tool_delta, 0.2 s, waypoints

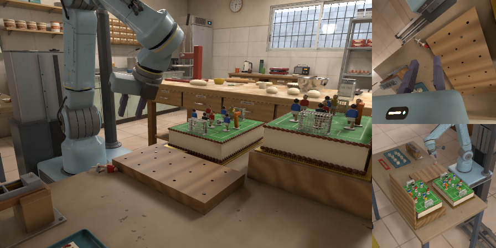R -120 133 582, -33 92 20, 85 20 49, 32. Base. Camera 286, 0 27 96, 100 -1 0

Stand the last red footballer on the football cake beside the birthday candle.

R505477519501493468503 B500500500
